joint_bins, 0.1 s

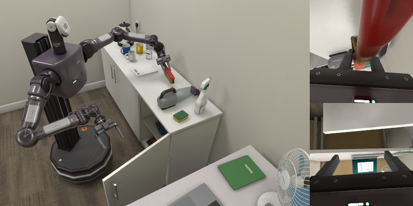R joints 13 60 -38 131 11 -86 72, 508 -289 830, 71 -41 -57, 50 87 0, 110. L joints 109 67 -125 56 -43 45 38, 616 521 852, 52 -44 -74, 80 56 22, 38. Torso joints 579. Camera 952 -1010 1802, -21 74 -64, 96 29 2

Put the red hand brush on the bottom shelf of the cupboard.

128 128 128 128 128 128 128 255 131 138 132 144 127 121 128 66 128
